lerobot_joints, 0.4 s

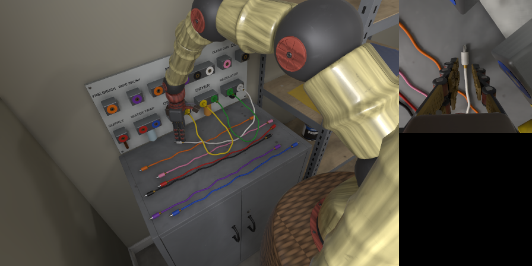R joints -14 53 26 61 5 36 -50, 732 188 54, 5 6 -100, 87 -49 1, 23. Torso joints 464. Base. Camera -45 309 781, 71 -19 -68, -36 -93 -11
{"j1.pos": -13.9, "j2.pos": 53.3, "j3.pos": 26.3, "j4.pos": 61.0, "j5.pos": 4.6, "j6.pos": 35.5, "j7.pos": -50.5, "grip.pos": 18, "t1.pos": 464.0, "forward.pos": 0.0, "left.pos": 0.0, "turn_left.pos": 0.0}

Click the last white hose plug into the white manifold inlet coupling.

{"j1.pos": -13.9, "j2.pos": 56.8, "j3.pos": 26.5, "j4.pos": 58.9, "j5.pos": 4.8, "j6.pos": 33.7, "j7.pos": -50.7, "grip.pos": 18, "t1.pos": 464.1, "forward.pos": 0.0, "left.pos": 0.0, "turn_left.pos": 0.0}
